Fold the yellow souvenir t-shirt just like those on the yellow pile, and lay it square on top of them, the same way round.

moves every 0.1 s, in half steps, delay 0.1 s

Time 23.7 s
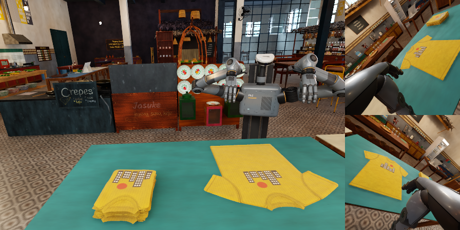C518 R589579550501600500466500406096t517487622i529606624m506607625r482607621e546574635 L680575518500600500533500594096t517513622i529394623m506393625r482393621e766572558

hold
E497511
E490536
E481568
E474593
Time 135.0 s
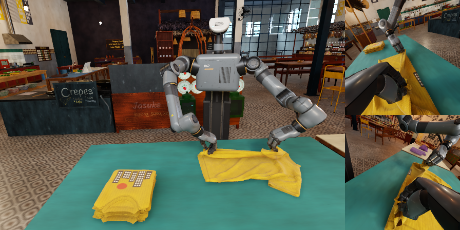C518 R539631483499596528600501498000t517544621i524558625m506556623r487552621e494533535 L621620467500593538600497508000t516457622i524443625m506444625r487449621e665578534

R501516487e510534499 L498546469
R499516488 L502544475
R499516490 L501540479
R500512494 L500534485
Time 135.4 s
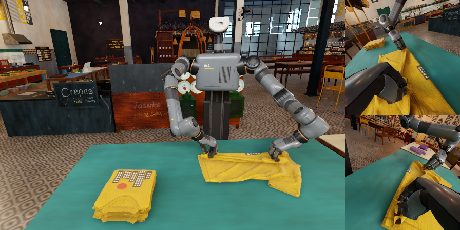C518 R539634481499596528600501498000t517544621i524558625m506556623r487552621e496540535 L621630461499593538600497508000t516457622i524443625m506444625r487449621e658577528

R500508498e499520504 L500524492
Re497514503
L500502500
hold
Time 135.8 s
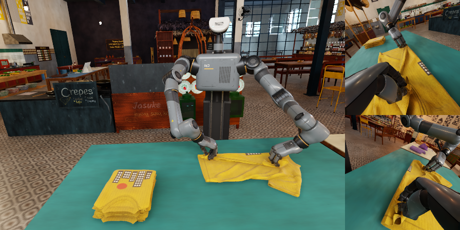C518 R539636480499596528600501498000t517544621i524558625m506556623r487552621e497544535 L620634459500593537600497508000t516457622i524443625m506444625r487449621e655576526

R500500500
hold
L500498502
R501496504 L500492506
R502492508498500499500 L501484512498500500500
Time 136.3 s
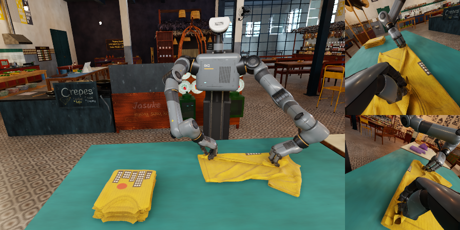C518 R539636480499596528600501498000t517544621i524558625m506556623r487552621e497544535 L620634459500593537600497508000t516457622i524443625m506444625r487449621e655576526

R503490512e477488506 L502474522496500501500
R504486515496500499500e472484505 L502468532496500499500
R507486519e475478506 L502466539496500499500
R507484519496500499500e475472508 L501466545494500500500
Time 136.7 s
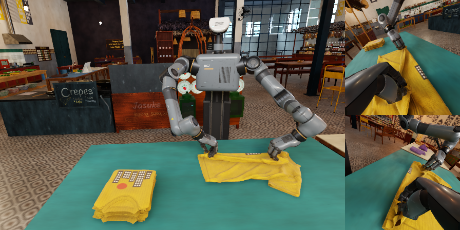C518 R540633482500597525600501498000t517544621i524558625m506556623r487552621e493541536 L621628465500594534600497507000t516457622i524443625m506444625r487449621e661579532

R506490523494500500500e473478507 L502474549492500500500
R506492523492500500500 L503482551492500502500
R503496526492498500500 L502488555492502502500
R501496527494498500500 L500492558490502501500
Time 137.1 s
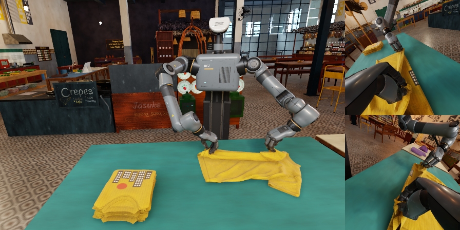C518 R542631487500598520600501498000t517544621i524558625m506556623r487552621e487536538 L621623475500596528600498507000t516457622i524443625m506444625r487450621e669582543

R499498527494498500500 L499494560490502501500
R499498527491496498500 L499494562490502501500
R497498530491496498500 L501494562488502501500
R497498530494498500500 L501496560488502501500
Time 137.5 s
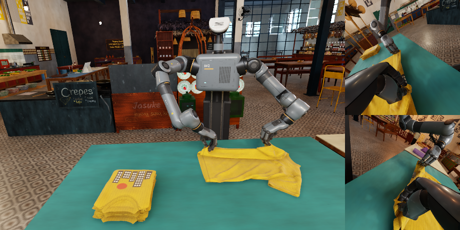C518 R541631493500599514600500500000t517544621i524558625m506556623r487552621e481532541 L621622488500598519600499506000t516457622i524443625m506444625r487450621e676583557

R497500528494498500500 L501498560490502501500
R499502527494498500500 L502502557492502500500
R501504527494498500500 L502508555492502500500
R500506525492498500500 L500516556492502500500
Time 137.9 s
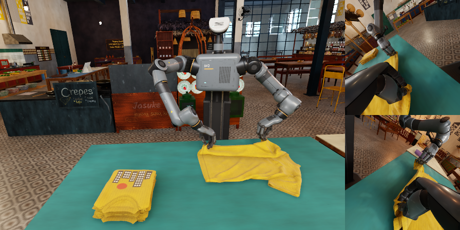C518 R541631499500600509600500502000t517544621i524558625m506556623r487552621e476530545 L621622501500599511600499504000t516457622i524443625m506444625r487450621e681583572

R498508525492500500500 L500520556492504500500
R498510525494500500500 L501522553492504500500
R500510523494498500500 L500524548492502500500
R501510518494498500500 L500522541492502500500
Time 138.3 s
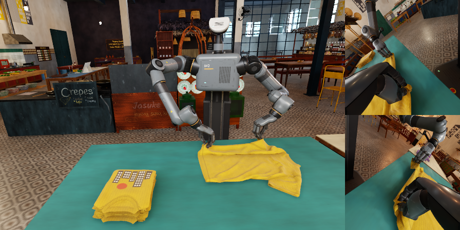C518 R541633504500600503600500502000t517544621i524558625m506556623r487552621e473530548 L621626513500600505600500502000t516457622i524443625m506444625r487450621e682582586

R501508512 L502518531494502500500
R500506508498500499500 L501514520
L501508510
L499502504500500500500
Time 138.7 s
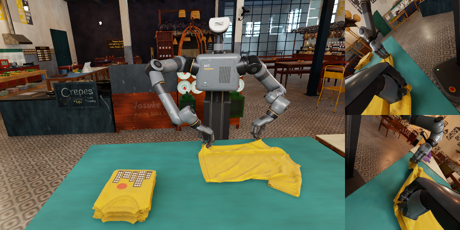C518 R541635507501600500600499503000t517544621i524558625m506556623r487552621e471530549 L621630519500600501600500501000t516457622i524443625m506444625r487450621e682580595

R500500500
hold
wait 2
R500502506 L501508510498500500500
R499504511500500502500 L500514523
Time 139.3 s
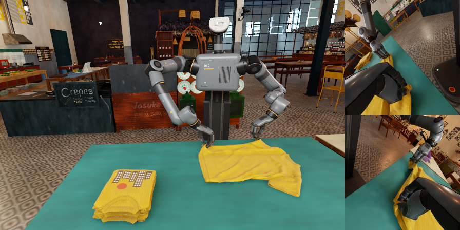C518 R541635507501600500600499503000t517544621i524558625m506556623r487552621e470531550 L621630519500600500600500501000t516457622i524443625m506444625r487450621e682580595

R497504513 L499516529
R499504513 L499516527
R499504513 L498516525
R499504511 L500514525
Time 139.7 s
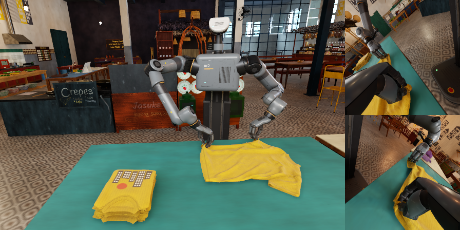C518 R541636510500600500600500503000t517544621i524558625m506556623r487552621e470530550 L621634525500600500600500501000t516457622i524443625m506444625r487450621e682579601

R498502507498500500500 L500508516
hold
R500500500500500500500
hold
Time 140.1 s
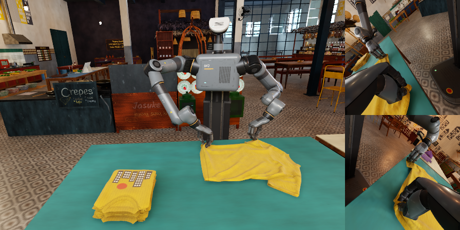C518 R540636511500600500600500503000t517544621i524558625m506556623r487552621e469530551 L621635528500600500600500501000t516457622i524443625m506444625r487450621e682578604

hold
R500498500502500500500 L501492496502500500500
R500496498 L500484492506498500500
R501492496504500501500 L500474484511498501500
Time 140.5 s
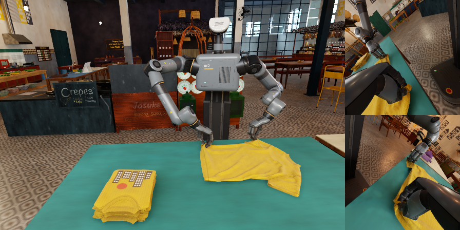C518 R540636511500600501600500503000t517544621i524558625m506556623r487552621e469530551 L621634527500600501600500501000t516457622i524443625m506444625r487450621e682578604

R501490496508500500500 L502468475513498501500e502512460
R502490493510500499500 L502468467515498500500e501516446
R502490491508500500500 L500470461518498499500e502516435
R501490489509502502500 L501474454518498499500
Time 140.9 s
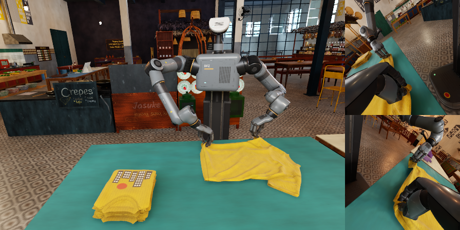C518 R541634509500600506600500503000t517544621i524558625m506556623r487552621e471529549 L621628522499599511600500503000t516457622i524443625m506444625r487450621e683580595

R503490487511502501500 L500478451515498500500
R502492483510500499500 L499484447514496498500
R501494481510502499500 L500488444514496498500
R501494481508502500500 L500490444512498499500
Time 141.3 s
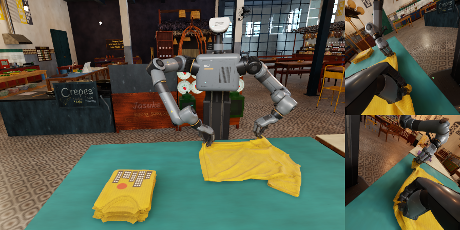C518 R541632507500599514600500502000t517544621i524558625m506556623r487552621e474529547 L621623511500597523600499505000t516457622i524443625m506444625r487450621e682582580

R503496481509502502500 L498494445512498499500
R503496479509502502500 L499498447510498499500
R502498477508502500500 L501502446506498500500
R500498475506504500500 L501502446506498500500
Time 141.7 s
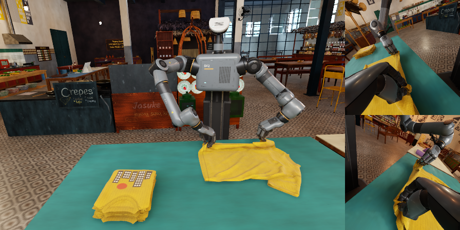C518 R542631502499598521600501501000t517544621i524558625m506556623r487552621e478530544 L621622499500595532600498507000t516457622i524443625m506444625r487450621e679583565

R500500475506504500500 L498502445506498500500
R500500475506502500500 L499504447506498499500
R500500475506502500500 L499506447506498499500
R502502477 L499510447504500499500
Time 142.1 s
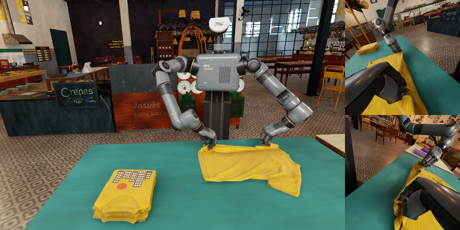C518 R542631497500597526600501498000t517544621i524558625m506556623r487552621e482532541 L621623487499593537600497508000t516457622i524443625m506444625r487450621e675582553

R502504477502500501500 L499512449504500499500
R500504477 L499514455
R499506482 L501514463502500500500
R498504486500500500500 L501512471
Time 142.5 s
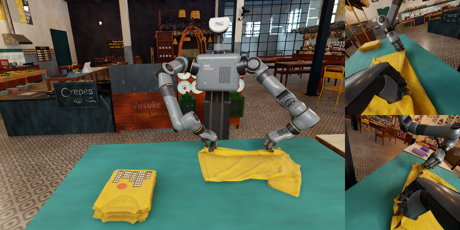C518 R542632492499596527600501498000t517544621i524558625m506556623r487552621e486535539 L621626476499592540600497508000t516457622i524443625m506444625r487450621e669581542

R499502490 L499508480500500500500
L499504490
hold
R500500502
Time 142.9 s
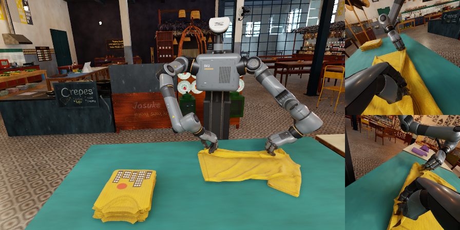C518 R542632490499596527600501498000t517544621i524558625m506556623r487552621e488537538 L621627472499591540600497508000t516457622i524443625m506444625r487450621e666580537

hold
hold
hold
R500504502 L500506502
R500508502 L499512502
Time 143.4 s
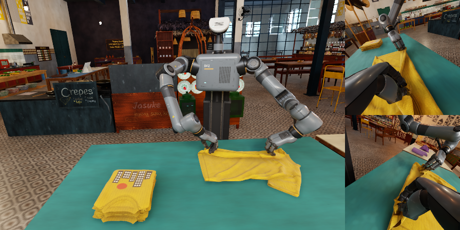C518 R542632490499596527600501498000t517544621i524558625m506556623r487552621e488537538 L621627473499592540600497508000t516457622i524443625m506444625r487450621e666580538

R503510503 L499518502498500500500
R503512503498500499500 L499520502
R503514503496500499500 L499520504496500501500
R502510501496500499500 L499518502
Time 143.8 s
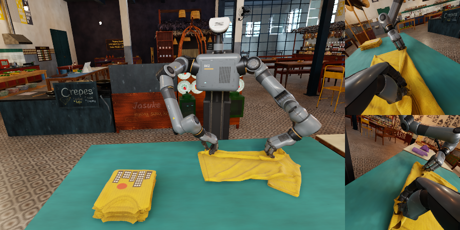C518 R542635491500596526600501498000t517544621i524558625m506556623r487552621e488538538 L621631473499592539600498508000t516457622i524443625m506444625r487450621e665581538

R502506501 L499512496498500499500
R501504498498500500500 L499508490
R503502495 L497506482
R502502493 L498504476
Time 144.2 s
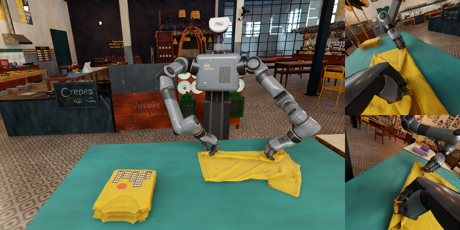C518 R543636490500597524600501498000t517544621i524558625m506556623r487552621e488539538 L621634472500593538600497508000t516457622i524443625m506444625r487450621e664582538

R500502492 L499502473
R500500492 L499502473
R500500494 L498500478
L498498484
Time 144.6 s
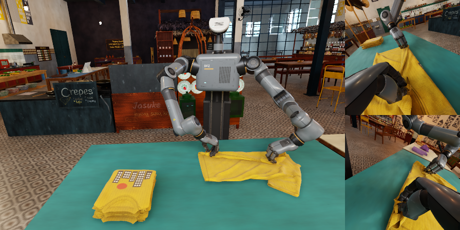C518 R543637489500597524600501498000t517544621i524558625m506556623r487552621e489540538 L620635466499593538600497508000t516457622i524443625m506444625r487450621e661580533

R500500498
L501500498
hold
L500500500
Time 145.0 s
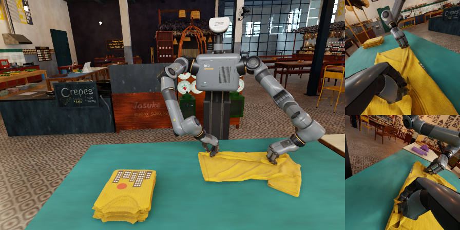C518 R543637488500597524600501498000t517544621i524558625m506556623r487552621e489540538 L620635465499593538600497508000t516457622i524443625m506444625r487450621e659579531

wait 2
R499496502 L501492506498500500500
R500492506498500500500 L502484514496500501500
R498488509 L503474526494500500500
R497486513496500501500 L503470536494500500500
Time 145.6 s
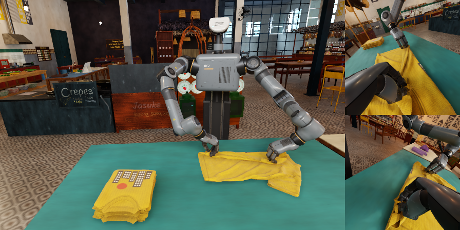C518 R543636489500597524600501498000t517544621i524558625m506556623r487552621e489539538 L620633466499593536600498508000t516457622i524443625m506444625r487450621e661580533

R496486516494500500500 L503470545492500500500
R496488517494500500500 L501476551490502501500
R496492517494498500500 L502480557490502501500
R496494517494498500500 L501486560490502501500
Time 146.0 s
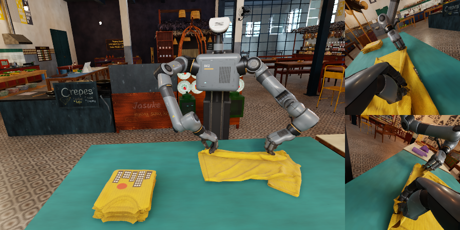C518 R542633492500598520600501498000t517544621i524558625m506556623r487552621e484535540 L621627475500596530600498507000t516457622i524443625m506444625r487450621e669582544

R497496519494498500500 L501490562490502501500
R499496521494498500500 L500490564488502501500
R497496521494496500500 L502492564488502501500
R497498521492496500500 L502494564490502501500
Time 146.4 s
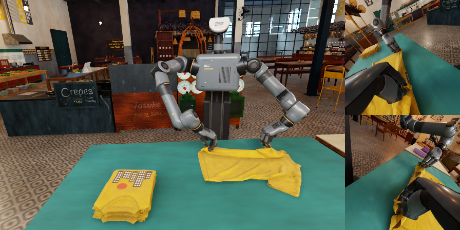C518 R542632496500599515600501499000t517544621i524558625m506556623r487552621e480532542 L621625488500598521600499506000t516457622i524443625m506444625r487450621e677583558

R497500521492498500500 L500498564490502501500
R497500521491498498500 L499502562490504501500
R497502521491498498500 L501508560490504501500
R497506521492498500500 L501514560488502501500
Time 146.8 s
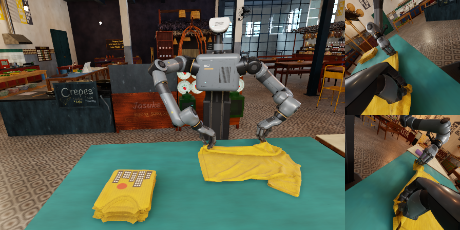C518 R542632500500600509600500502000t517544621i524558625m506556623r487552621e475530545 L621624502500599512600499504000t516457622i524443625m506444625r487450621e682582574

R498508523492500500500 L501520560488502501500e501496576
R498508525492500500500 L501522560489504499500
R496510526494498500500 L500524558492504500500
R498510523496498499500 L500524556494502500500
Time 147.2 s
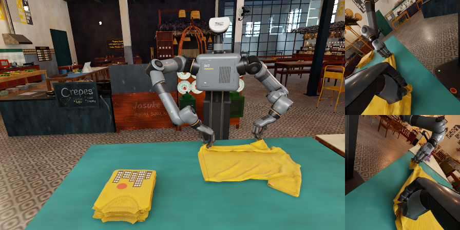C518 R541634505500600502600500502000t517544621i524558625m506556623r487552621e472530549 L621628515500600503600500502000t516457622i524443625m506444625r487451621e683581590

R497510521 L500524549
R499508519 L500522541
R500506515 L500518531
R499504511 L499514521
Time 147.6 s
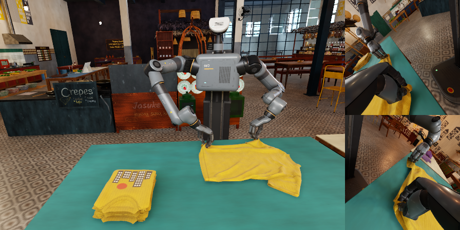C518 R541636510500600500600500503000t517544621i524558625m506556623r487552621e469531551 L621633525500600500600500501000t516457622i524443625m506444625r487451621e683578602

hold
R500502502
L500500502
R500500500
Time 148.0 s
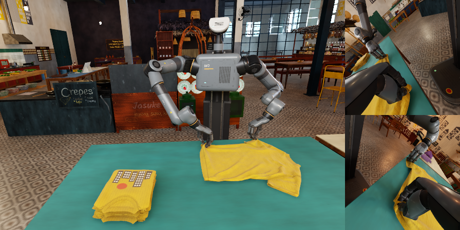C518 R540636511500600500600500503000t517544621i524558625m506556623r487552621e469531551 L621635528500600500600500501000t516457622i524443625m506444625r487451621e682577604

L500500500
hold
hold
R500498498 L501492496502500501500
R501496498502500501500 L501484489506498500500
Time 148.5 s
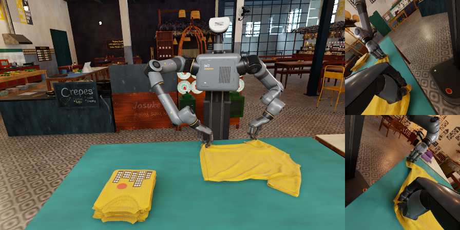C518 R540636511500600500600500503000t517544621i524558625m506556623r487552621e469531551 L621635528500600500600500501000t516457622i524443625m506444625r487451621e682577604

R501494496506500500500 L501476481510498499500
R500492494508500500500 L499470471515498500500
R501490489508500500500e513490486 L499472463518498499500
R503492487511500501500 L499478457518498499500e497520433
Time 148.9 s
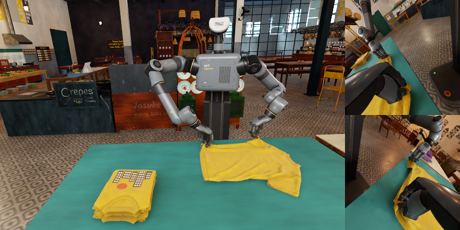C518 R541635510500600504600500503000t517544621i524558625m506556623r487552621e470530550 L621630525500600508600500502000t516457622i524443625m506444625r487451621e684578597

R504494484511502501500 L499482449519496501500
R503494481511502501500 L498484443519496501500
R503494479512502499500 L497488441516496500500
R503496479512502499500 L498494443516496498500
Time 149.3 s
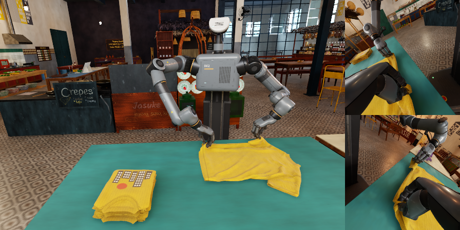C518 R541633507499599512600501502000t517544621i524558625m506556623r487552621e474529546 L621626514499598522600500505000t516457622i524443625m506444625r487451621e683582581

R503498479508502500500 L498498443512498499500
R502500477507502502500 L498500443508498500500
R502502477507504502500 L498504445506498500500
R502502477504504501500 L499506447506498499500
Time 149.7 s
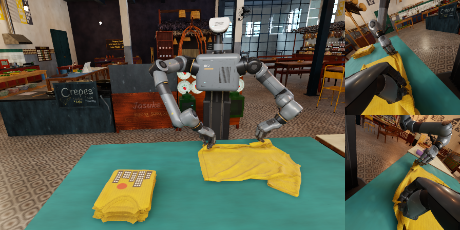C518 R542633502499598519600500501000t517544621i524558625m506556623r487552621e478531543 L620625502499595532600498507000t516457622i524443625m506444625r487451621e680583566

R503502479504502499500 L498508451506498499500
R501502479504502499500 L497508457504500499500
R500502485502502501500 L498506468502500500500
R499502490 L501506479502500500500
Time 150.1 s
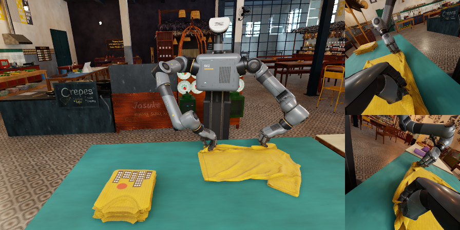C518 R542633497500597523600500498000t517544621i524558625m506556623r487552621e482533541 L620627491500593536600497508000t516457622i524443625m506444625r487451621e675583555

L501504489
hold
R500498500
R500498500502500500500
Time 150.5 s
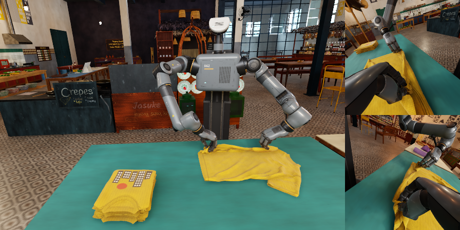C518 R542634496499597523600501498000t517544621i524558625m506556623r487552621e483534540 L620627488500593537600497507000t516457622i524443625m506444625r487451621e674583552

hold
R500500500500500500500
hold
R500500498
R500502494 L500502492
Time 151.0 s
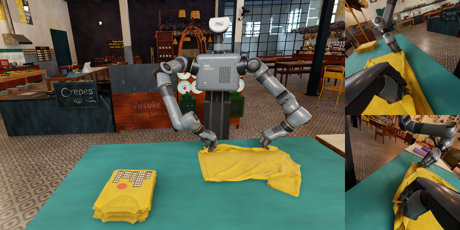C518 R542634496499597524600501498000t517544621i524558625m506556623r487552621e483534540 L620627488500593537600497508000t516457622i524443625m506444625r487451621e674583552

R501504489 L499506482
R501506487 L498508476
R500506485 L498508476502500501500
R501506487 L500508477
